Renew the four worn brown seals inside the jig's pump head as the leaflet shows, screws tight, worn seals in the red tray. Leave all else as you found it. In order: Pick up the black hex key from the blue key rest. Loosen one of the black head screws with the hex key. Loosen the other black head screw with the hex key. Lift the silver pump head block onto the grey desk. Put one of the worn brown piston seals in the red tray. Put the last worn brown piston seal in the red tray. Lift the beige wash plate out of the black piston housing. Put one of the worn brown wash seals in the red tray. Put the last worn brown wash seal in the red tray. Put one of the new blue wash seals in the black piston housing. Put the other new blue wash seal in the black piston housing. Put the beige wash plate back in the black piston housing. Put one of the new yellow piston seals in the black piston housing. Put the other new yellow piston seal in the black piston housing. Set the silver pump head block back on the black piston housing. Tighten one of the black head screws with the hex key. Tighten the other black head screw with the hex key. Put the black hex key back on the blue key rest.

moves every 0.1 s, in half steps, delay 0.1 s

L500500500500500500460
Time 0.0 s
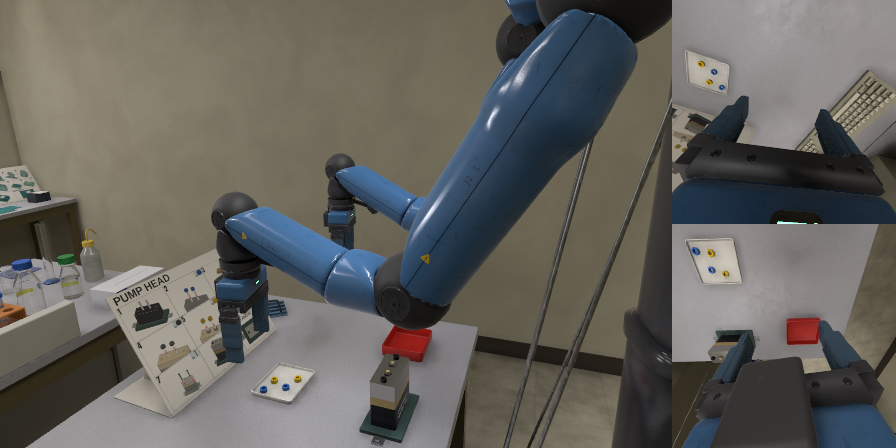C515 R496592520500600500525500597094e556558473 L453595422500600500475500403094e517551376

L509500495500500500460
L521502488500502500460
L543506477500504500500
R502498499 L567506463500508500500
L590510450500510500460
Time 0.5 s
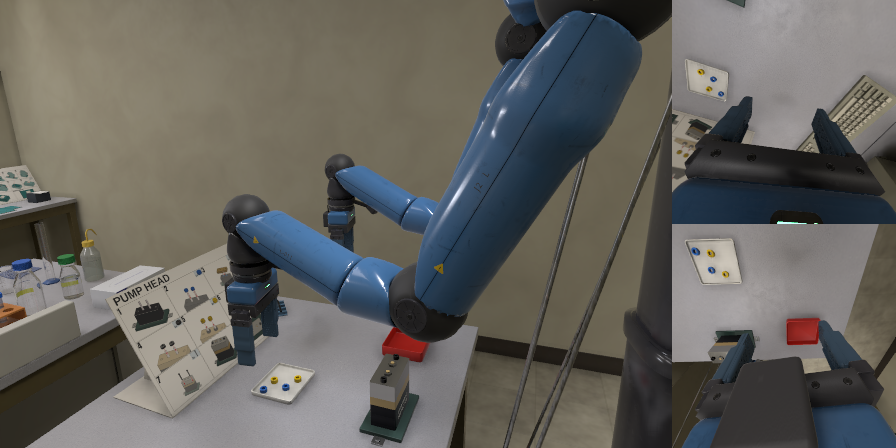C515 R496593520500600500525500597094e556558473 L462596417500600500471500404070e525556371

L605512443500510500460
L610512440499512498468
L612514439499512498500
L604514442499510498500
L595512449500510500500
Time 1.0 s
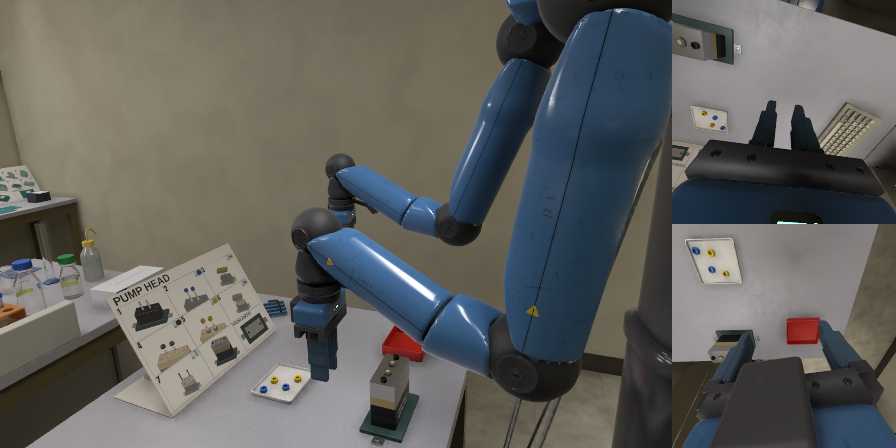C515 R496592520500600500525500597094e556558473 L492600402500600500461500408024e550563352

L572508462500508500500
L546506474
L521504488499502498500
L508502497
L500500500
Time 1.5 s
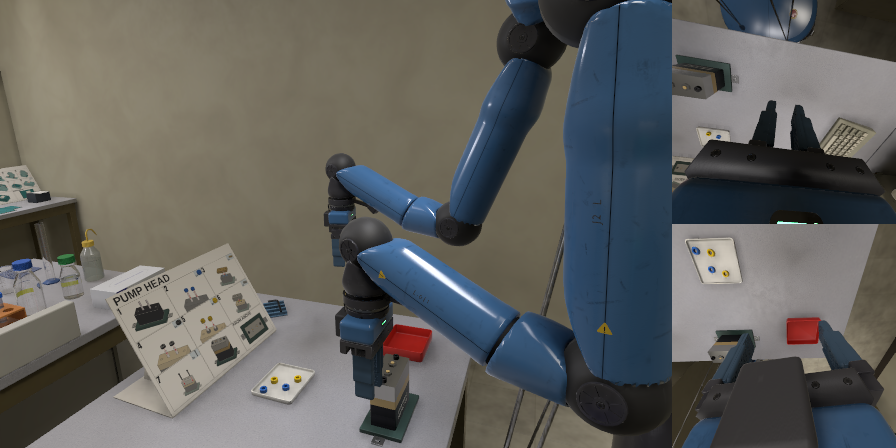C515 R496592520500600500525500597094e556558473 L503601396500600500458500409024e560563343

hold
hold
B499499500
B498497501
B496495503
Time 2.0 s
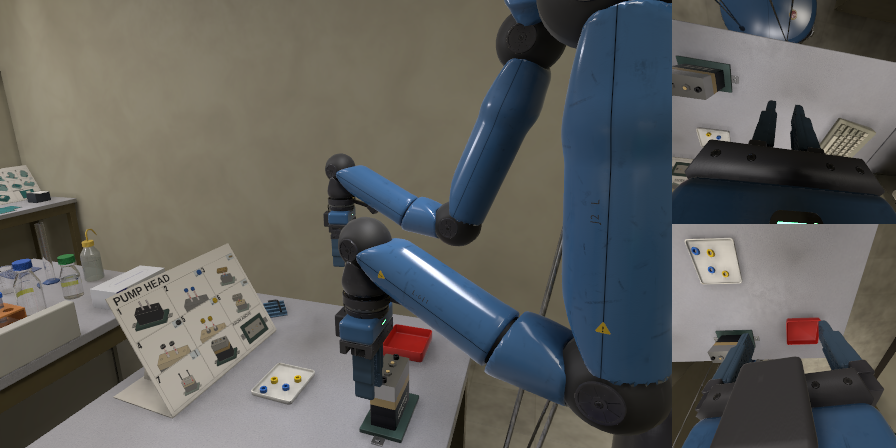C515 R497592520500600500525500597094e557558473 L504601396500600500458500409024e560563344

B494492505
B491489506
B489486507
B488484508
B486481509
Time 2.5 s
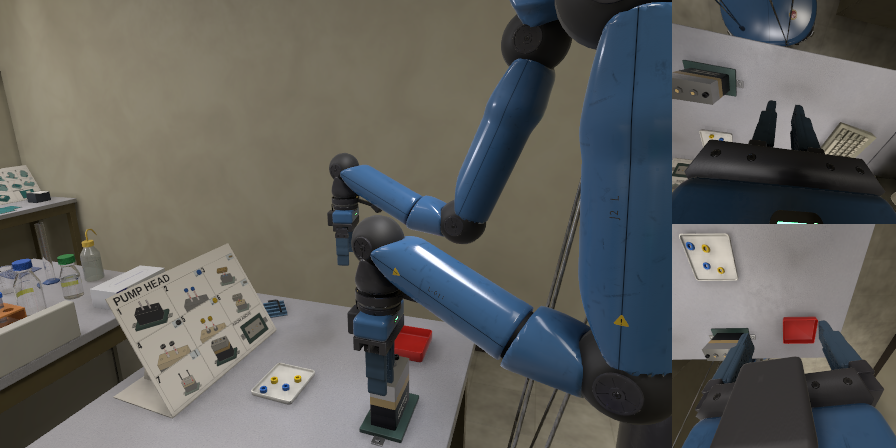C515 R500592523500600500523500597094e561558477 L510601399500600500460500408024e568563348

B484479510
B482477512
B481475513
B480472514
B478470515
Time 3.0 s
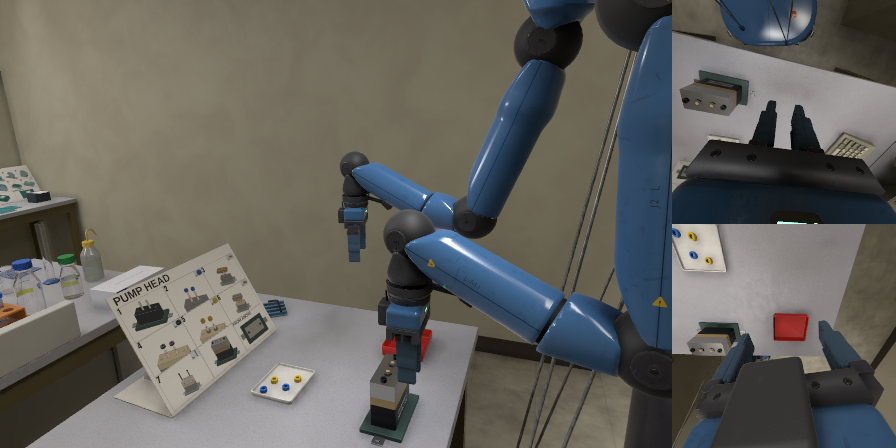C515 R506592528500600500519500598094e568558484 L522601405500600500464500407024e580563355

B476468516
B475467517
B474465518
B473464519
B472462519
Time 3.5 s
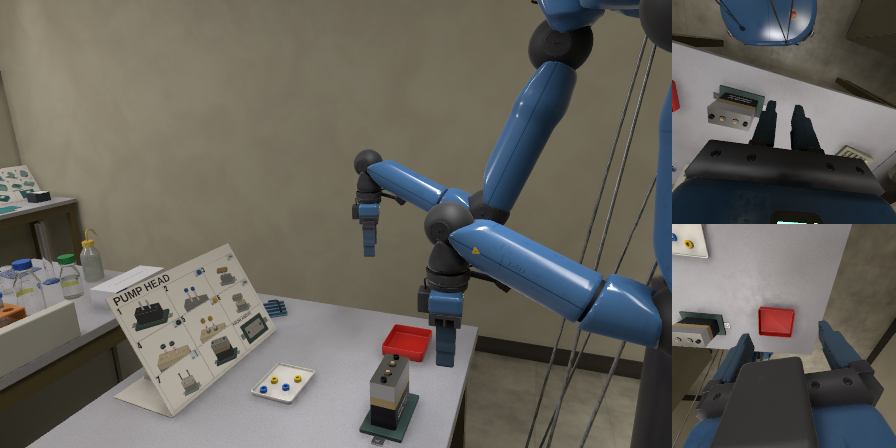C515 R517592539500600500512500599094e583558500 L541601416500600500471500404024e604563372

B471461520
B471461520
B470460521
B469459521
B469458521
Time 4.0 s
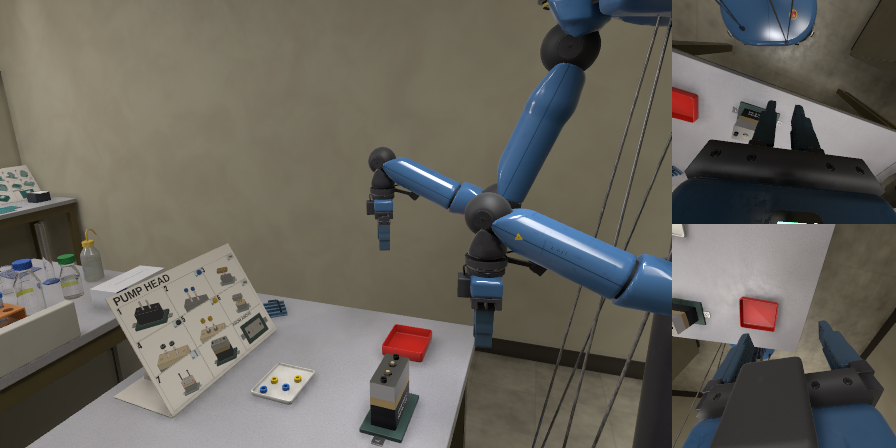C515 R527592550500600500504500600094e596558517 L561601430500600500478500402024e627563392

B469458521
B469458521
B469458521
B469458521
B469459521
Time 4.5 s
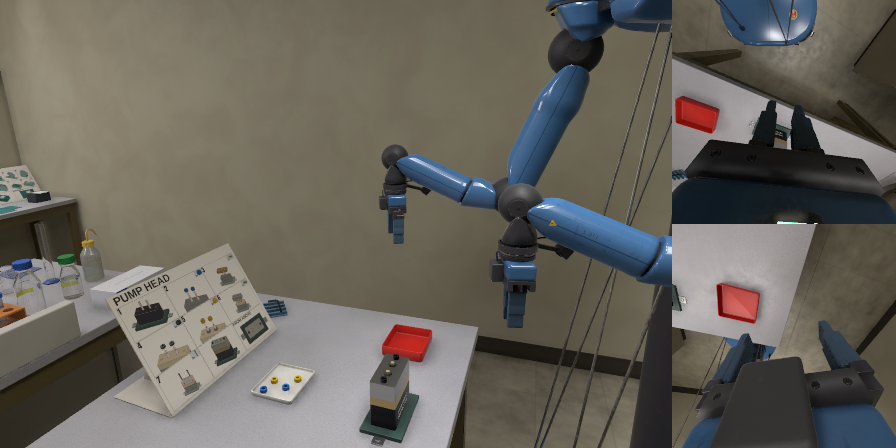C515 R536592562500600500497500600094e606558533 L578601445500600500485500401024e645563409

B470460521
B470460521
B471461520
B472462519
B473464518
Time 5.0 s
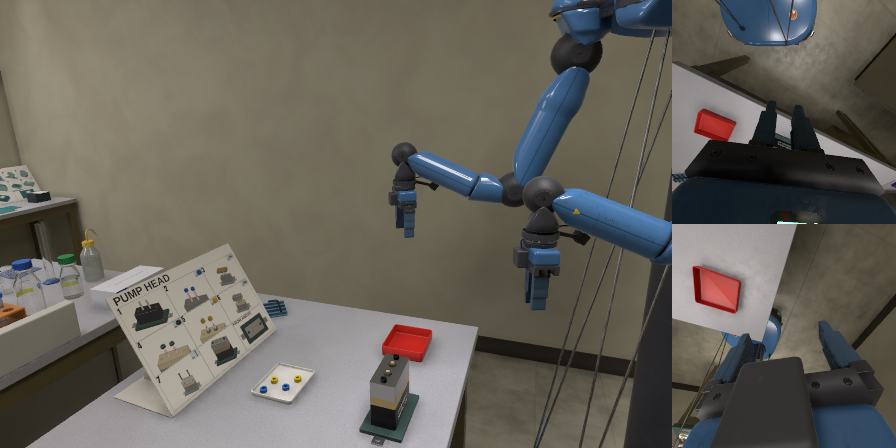C515 R545592577500600500488500599094e618558555 L597601464500600500494500400024e669563436

B474465518
B475467517
B477469516
B478471515
B479472514
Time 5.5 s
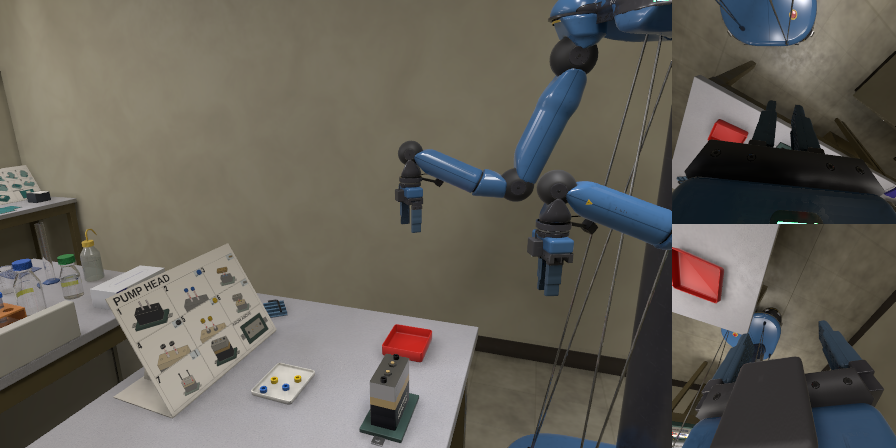C515 R551592588500600500482500598094e625558571 L610601479500600500500500400024e684563456

B481474513
B483477512
B484480511
B486482509
B488484508
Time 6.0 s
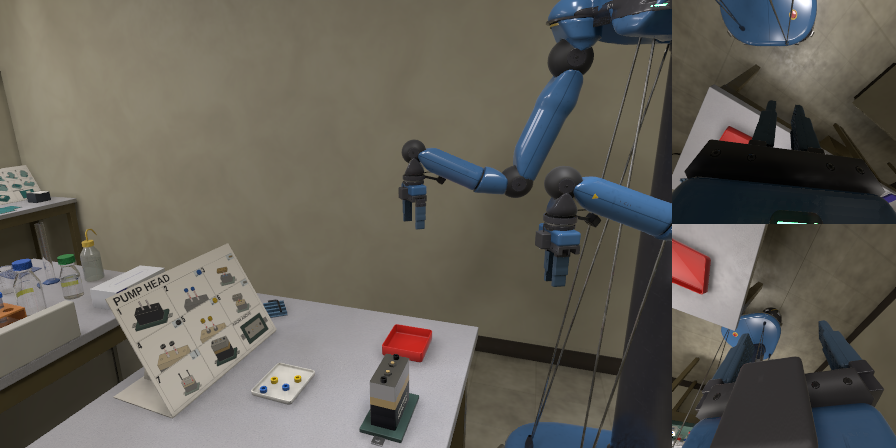C515 R555592596500600500477500597094e629558582 L619601490500600499505499400024e693563470

B490486507
B491489506
B494492504
B496495502
hold
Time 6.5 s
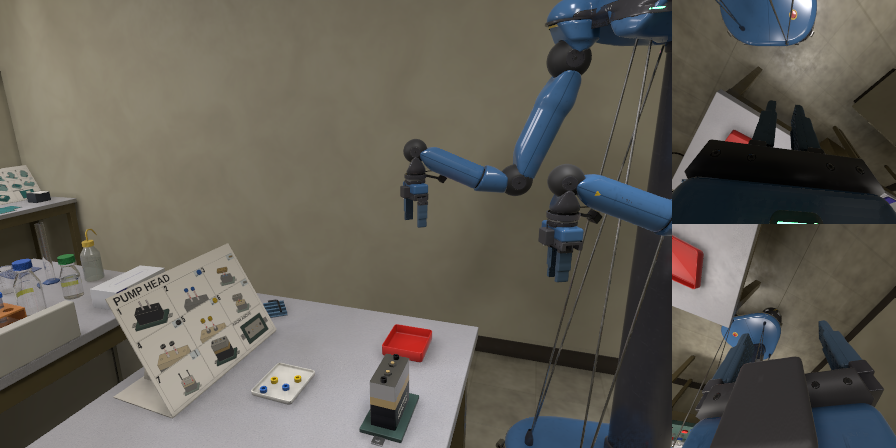C515 R556592600500600500475500597094e631558588 L622601495500600499507499400024e697563476

B499498501
B501494502
B502488503
B502482504
L498498507500500500500 B503476506
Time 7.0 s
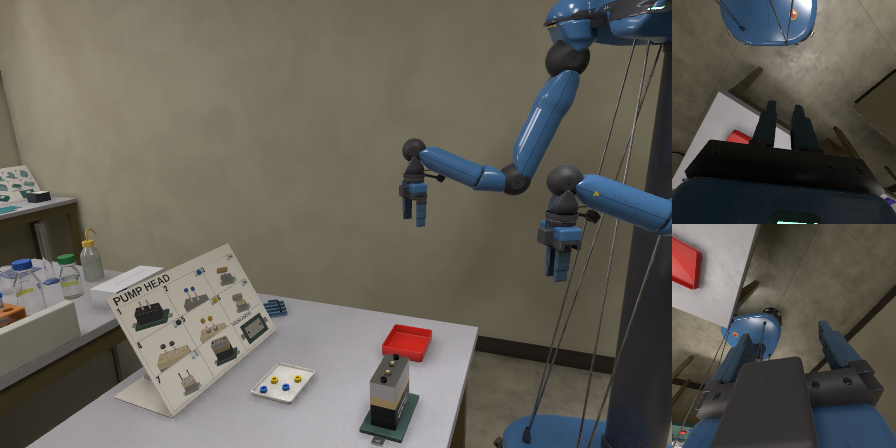C515 R555592601500600500475500597094e630558590 L622601496500600500507500400024e697563478

B504471507
B505466508
B505461509
B506457511
B506454512
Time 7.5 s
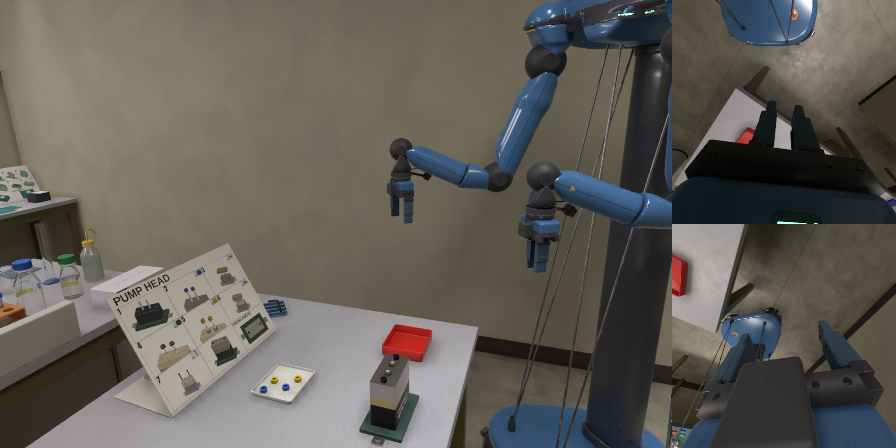C515 R544592616500600500471500596094e620558608 L615601514500600500511500401024e690563499

B507450512
B507446513
L500500503 B508443514
B508441514
B509440514
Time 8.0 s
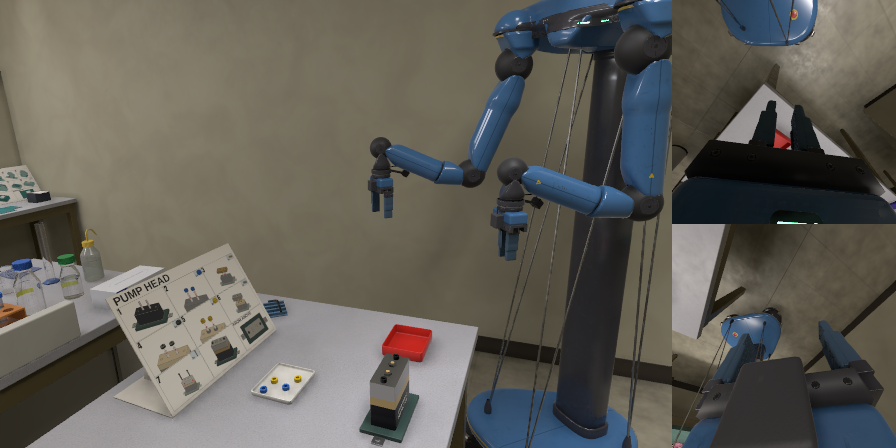C515 R528592637500600500466500594094e604558632 L604601538500600500516500401024e680563527

B509439515
B509438516
B509437516
B509438515
B509439515
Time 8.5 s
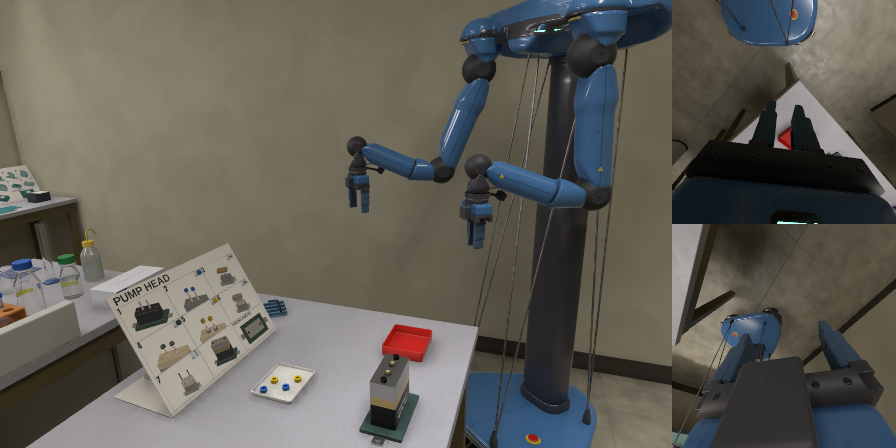C515 R509592659500600500461500592094e585558658 L590601565500600500522500402024e667563558

B508440514
B508442514
B508445513
B507448513
B506452512
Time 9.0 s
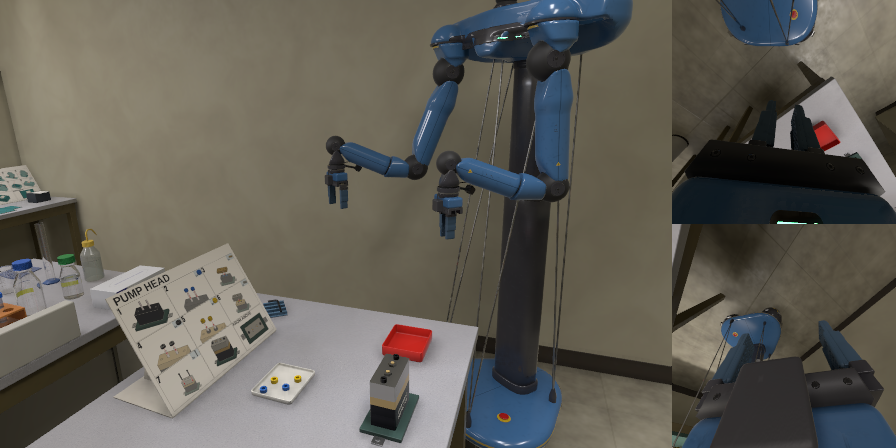C515 R490593678500600500456500590094e566558682 L576601589500600500527500404024e654563586

B506456511
B506460510
B505464509
B504469508
B504475506
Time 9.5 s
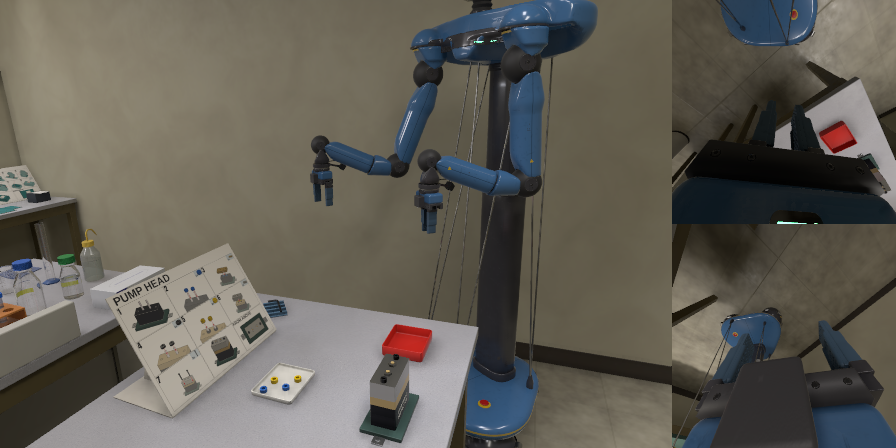C515 R476593691500600500453500588094e552558697 L566601604500600500531500405024e643563604

B503480505
B502486503
B501491502
hold
B501499501
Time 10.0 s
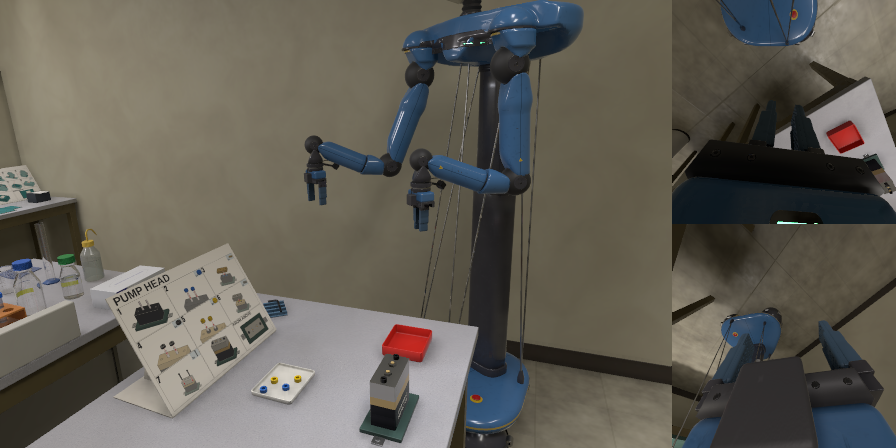C515 R472593695500600500452500588094e548558702 L562601609500600500532500405024e640563610

B504500502
B508498503
B512497504
B515497505
B518496506
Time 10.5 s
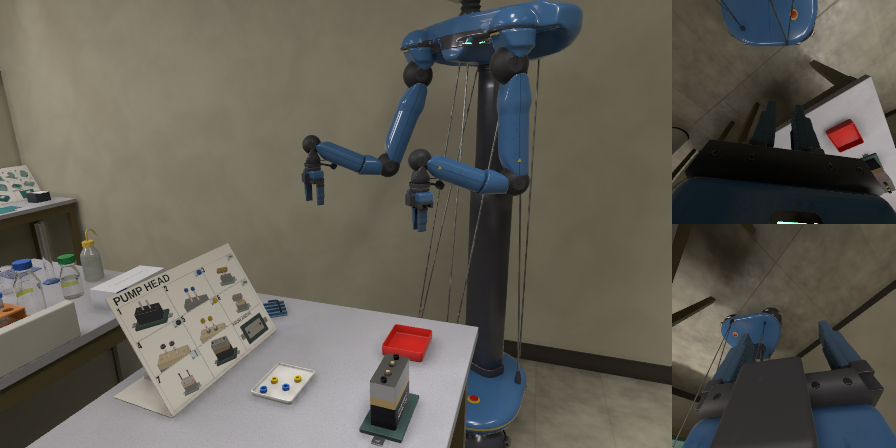C515 R467592691500600500451500587094e543558699 L559601607500600500533500406024e636563609

B520496507
B523495509
B525495510
B528495511
B530494511
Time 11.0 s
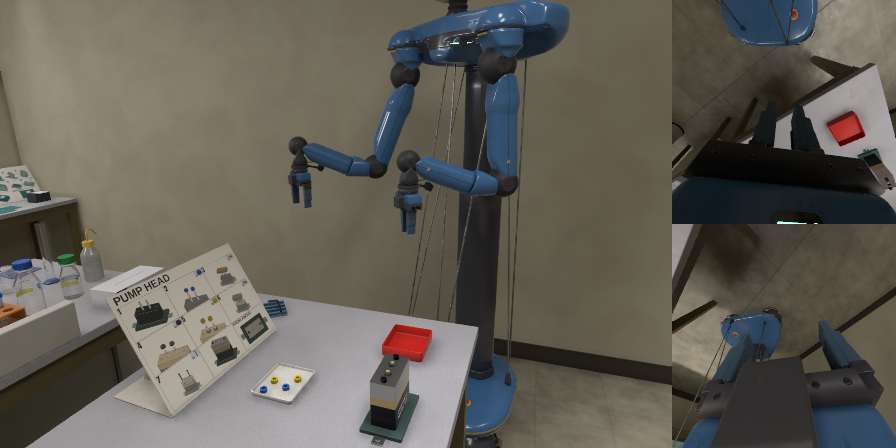C515 R454592681500600500448500585094e529558692 L548601601500600500536500407024e625563605

B532494512
B534493513
B535493513
B537493513
B538493514
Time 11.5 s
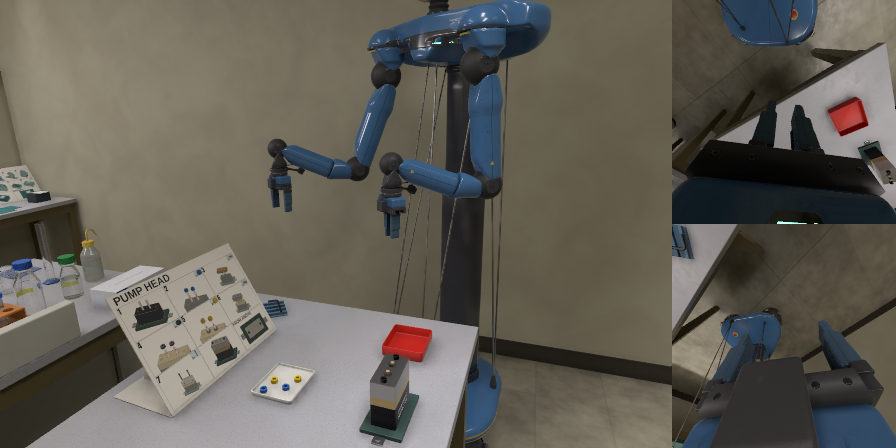C515 R434592667500600500444500583094e509558681 L533601591500600500541500409024e610563599

B539492515
B539492515
B540492515
B541492515
B541492515
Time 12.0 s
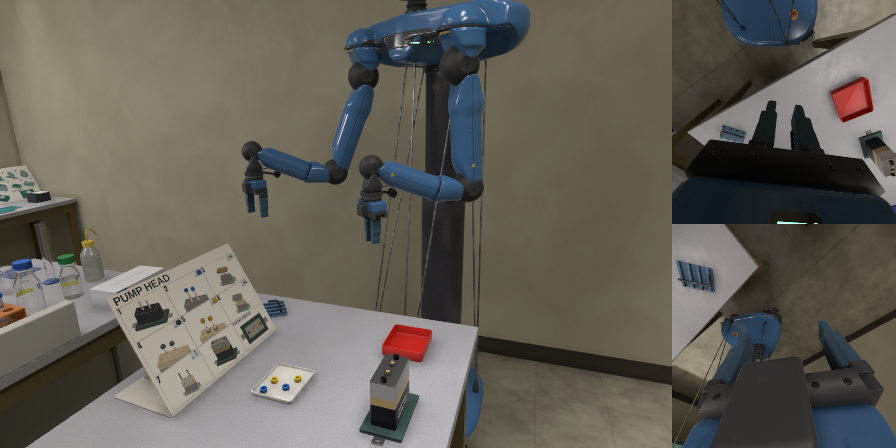C515 R413592649500600500439500579094e487558668 L516601579500600500546500411024e592563591

B540492515
B540493515
B539493515
B537493514
B536492513
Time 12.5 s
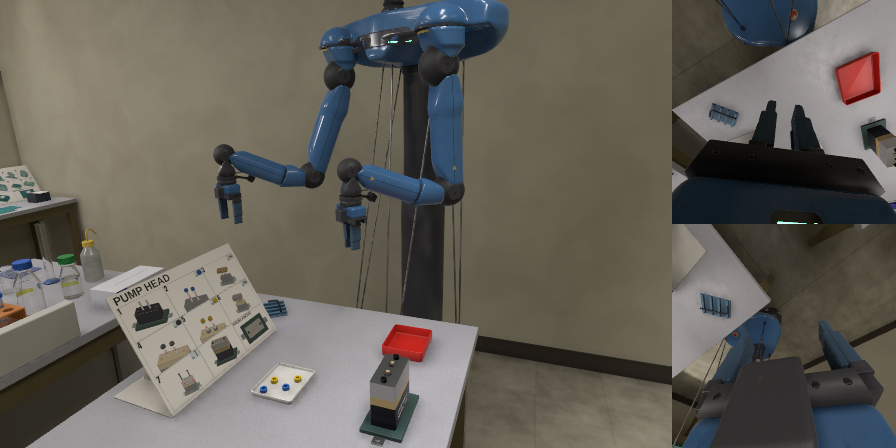C515 R394593630500600500434500576094e466558653 L500601565500600500551500414024e576563583

B535493513
B534493513
B531494512
B529494511
B527495510
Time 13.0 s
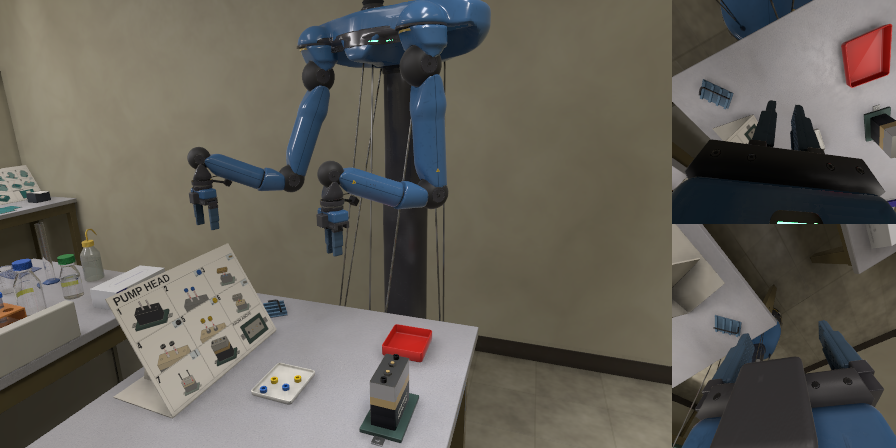C515 R378593613500600500431500572094e450558640 L487601554500600500555500416024e562563575

B524495509
B521496508
B519496507
B516497506
B513497505
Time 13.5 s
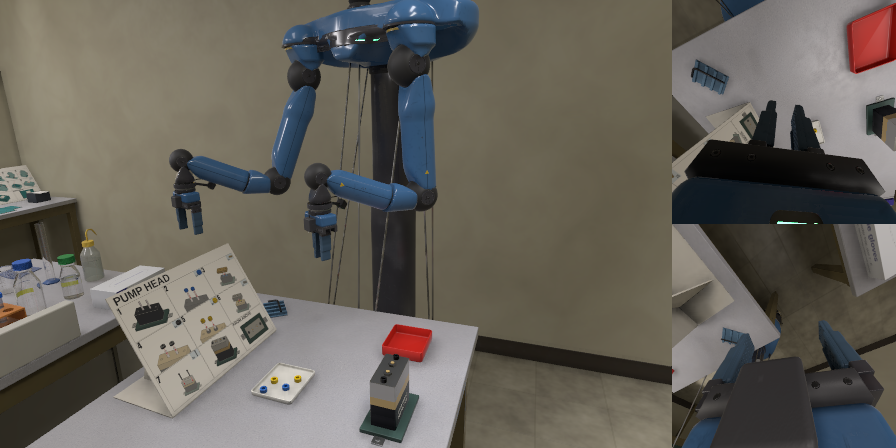C515 R369593602500600500429500570094e439558631 L480601546500600500557500418024e554563569

B510498504
B507499503
B504499501
hold
hold
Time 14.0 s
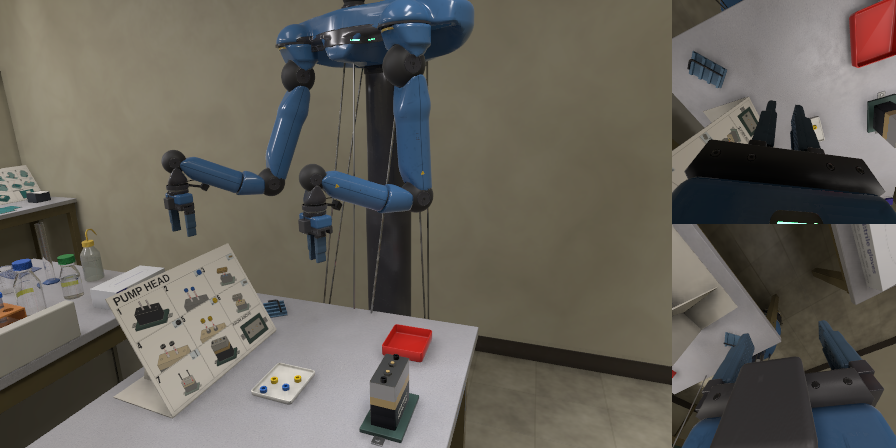C515 R366592599500600500428500570094e436558628 L478601544500600500558500419024e551563568

hold
hold
hold
hold
R500504500 L500504500
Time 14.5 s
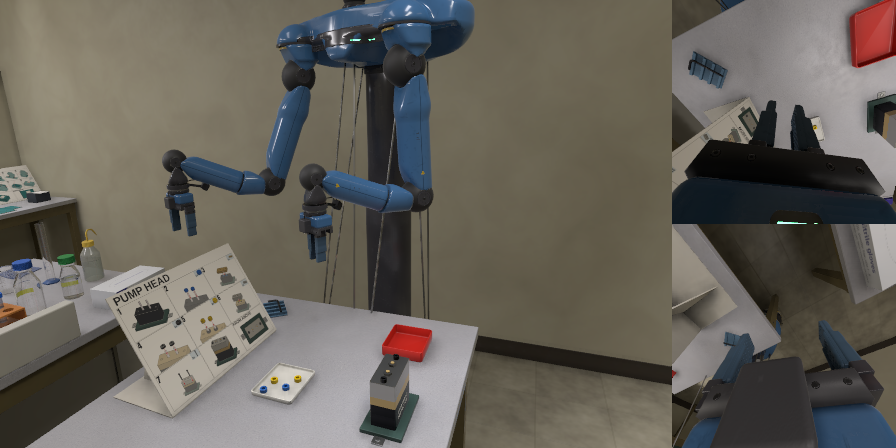C515 R366592599500600500428500570094e436558628 L478601544500600500558500419024e551563568

R500516500e500516500 L500516500e500516500
R501532502e500534500 L501532502e500534500
R500542500e500542500 L500542500e500542500
R499546498e501542502 L500546500e501540502
R499544498e500540500 L500544500e501540502
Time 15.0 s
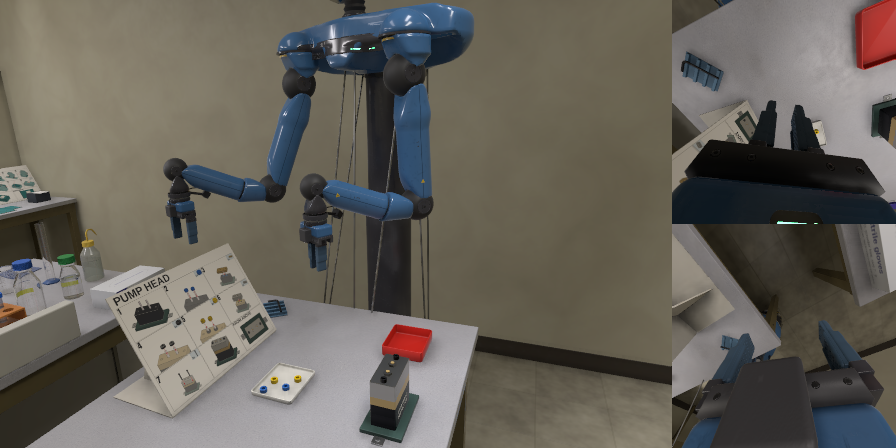C515 R366602599500600500428500570094e437566628 L478610544500600500558500419024e552571568

R500534500e499540498 L500534500e499540498
R501516502e497528500 L500516500e497528500
hold
R500498500
hold
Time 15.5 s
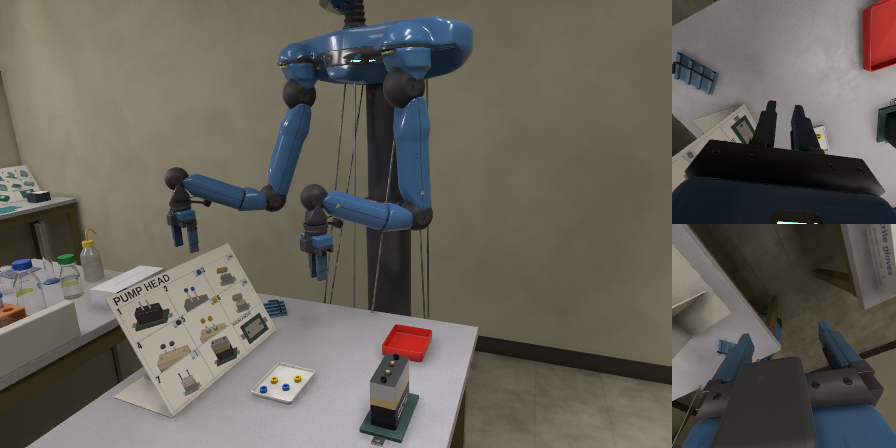C515 R366606599500600500428500570094e436572628 L478615544500600500558500419024e551577568

hold
R510506497500496500460
R525512493500490500460
R546520487500484500460
R565528483500476500460
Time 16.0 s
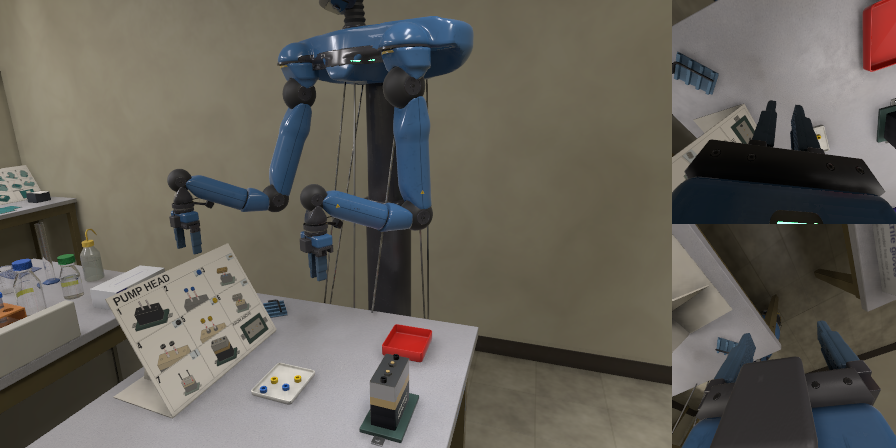C515 R371609598500600500424500564076e441573629 L478615544500600500558500419024e551577568

R583538476500468500460
R596546474500464500460
R602548471500462500465
R604548470500462500500
R602548471499462498500
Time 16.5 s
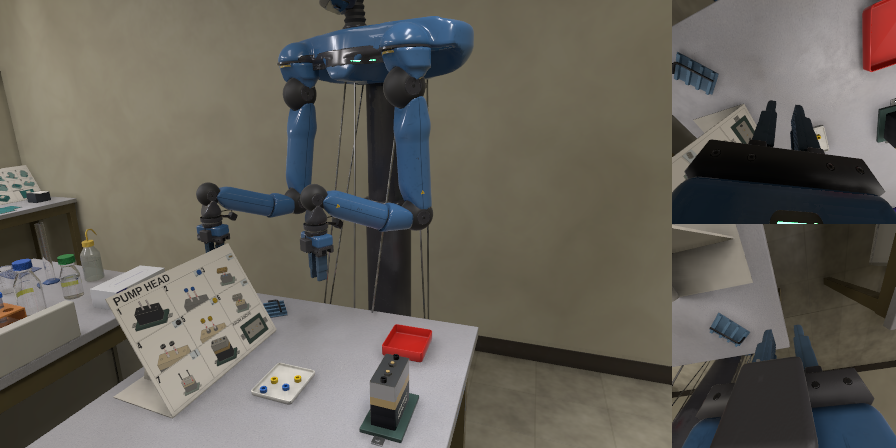C515 R397621591499600501406499535019e461577637 L478615544500600500558500419024e551577568

R602548471499462498500
R601548470499462498500
R601548470499460498500
R602548471499462498500
R599546471499464498500
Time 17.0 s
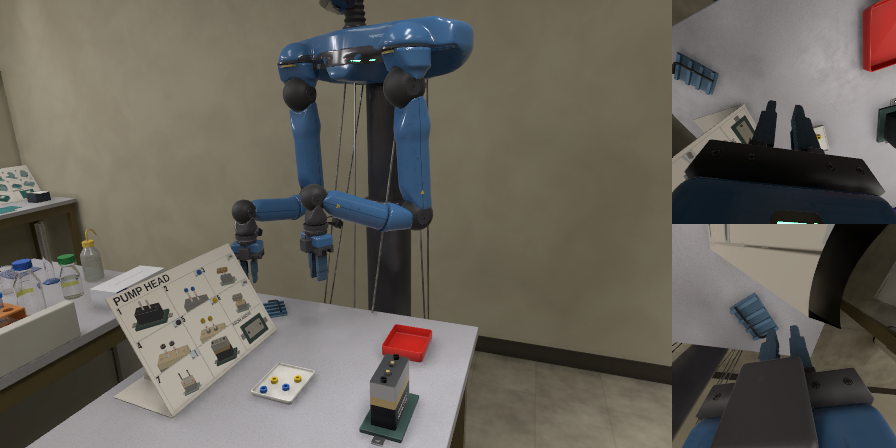C515 R426634583500600501400500499019e471576649 L478615544500600500558500419024e551577568

R589542474499466498500
R572534479499472498500
R551524484499482498500
R530516490500488500500
R514506495
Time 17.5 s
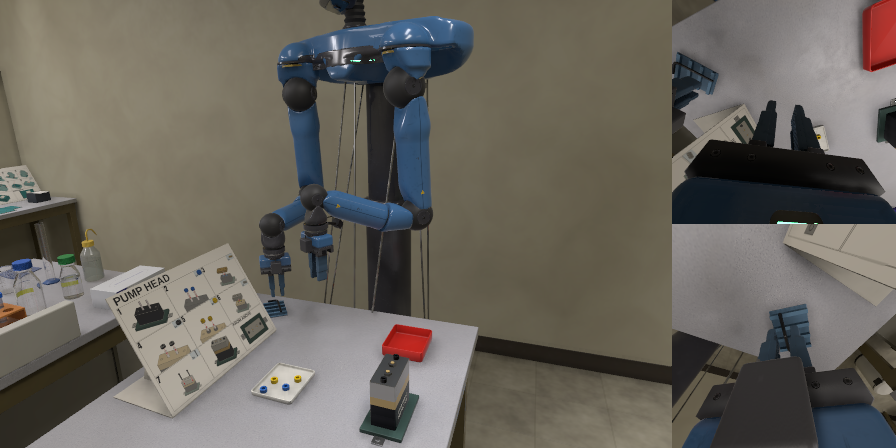C515 R443643578499600500403500476019e469576653 L478615544500600500558500419024e551577568

hold
R500500500499500498500
R500500500
R501500502
R497506510
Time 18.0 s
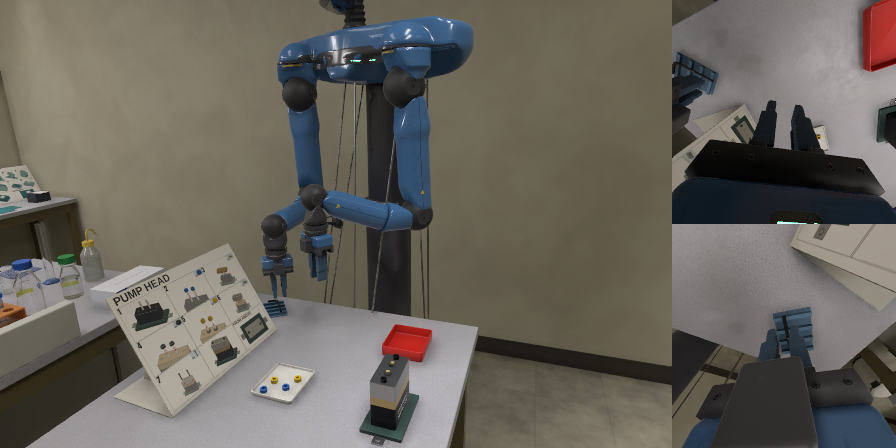C515 R444643578500600500403500475019e469576654 L478615544500600500558500419024e551577568

R492514516
R494530515
R498542507
R500544503
R500542500
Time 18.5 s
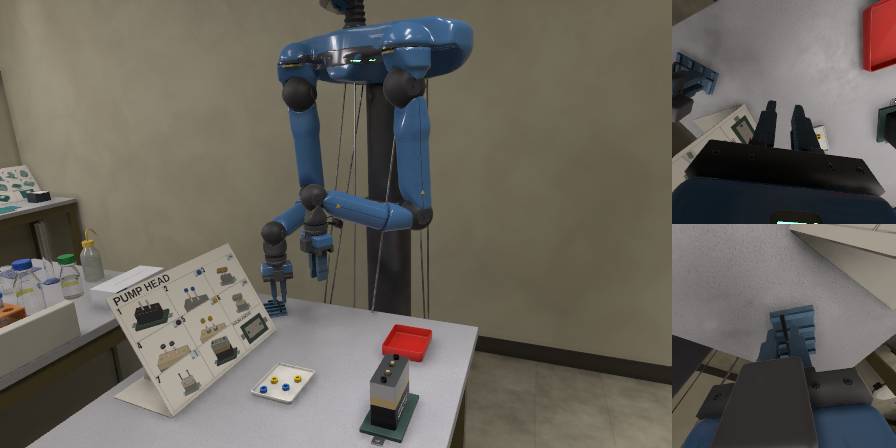C515 R443652581500600500403500475019e470576654 L478615544500600500558500419024e551577568

R500532500
R500518500
R500508500
hold
hold
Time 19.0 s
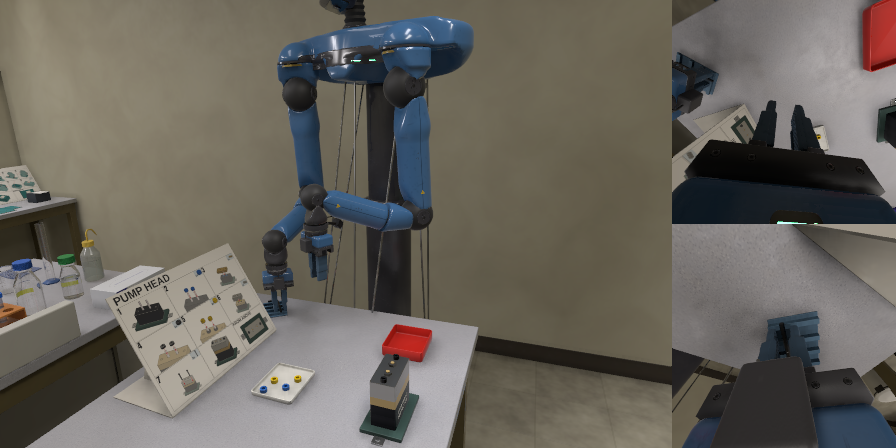C515 R442656581500600500403500475019e470576653 L478615544500600500558500419024e551577568

R500504500500500500481
hold
hold
hold
hold
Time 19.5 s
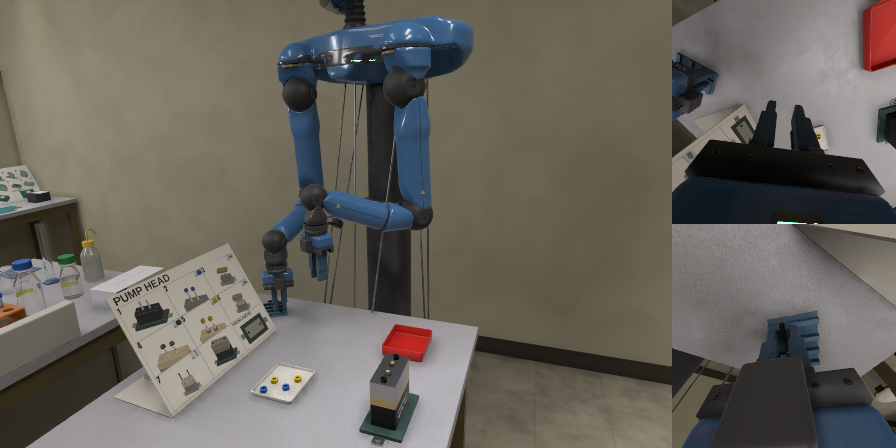C515 R442656581500600500403500475006e470576653 L478615544500600500558500419024e551577568

hold
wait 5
R500502500
R500490500
R500474500
R506454495498500497500
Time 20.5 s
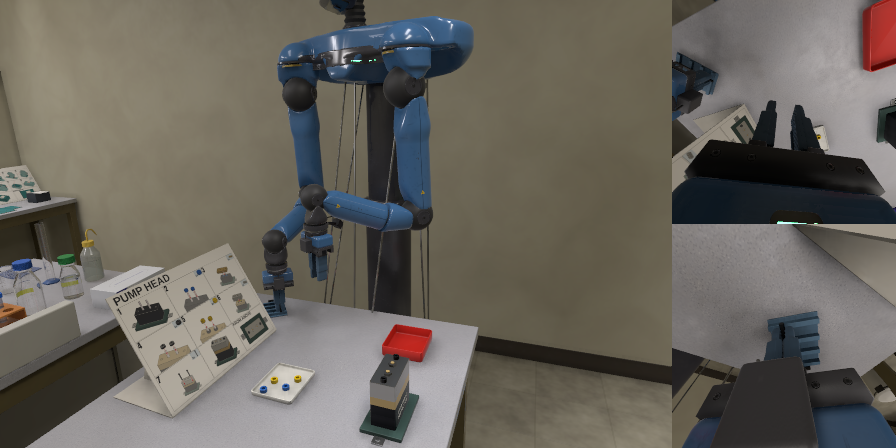C515 R442655581500600500403500475006e470576654 L478615544500600500558500419024e551577568

R517440489495500491500
R542448475491502479500
R568466457484502467500
R592476436478504452500
R606478425473508442500
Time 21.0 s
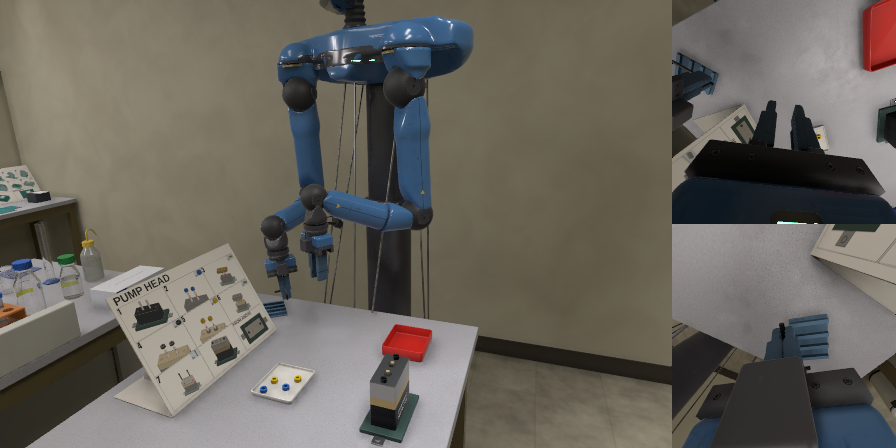C515 R454643574519598491404517476006e470576653 L478615544500600500558500419024e551577568

R599478426473512442500
R585480434477512447500
R562482447481512456500
R547484459486512465500 L502500499
R544482453487518460500 L507500492
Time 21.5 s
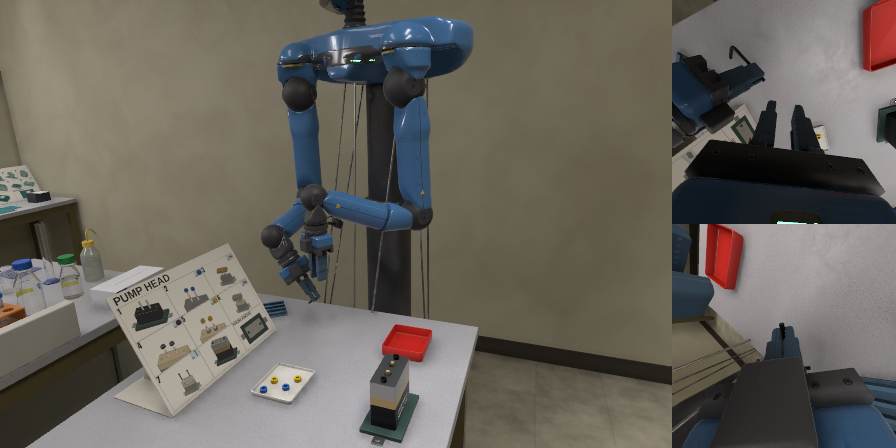C515 R477637557559575469419554478006e468577649 L478615544500600500558500419024e551577568

R549478439485522451500 L515502483500502500500
R539476437485526451500 L528504468500506500500
R526478442489528453500 L541508455500508500500
R514480449492526458500 L546508449500508500500
R503482452495526464500 L545506450500506500500
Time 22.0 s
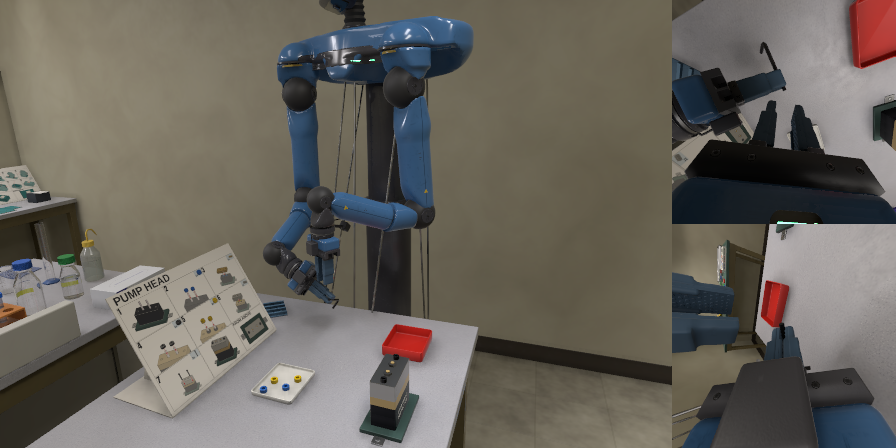C515 R487632542574541447445582485006e466577643 L485616536500600500554500416024e555576572

R490478445497534457500 L532504463499506498500
R477474437498542446500 L518504478
R465474436500544444500 L508502491
R460478442502542448500
R468484459502532460500
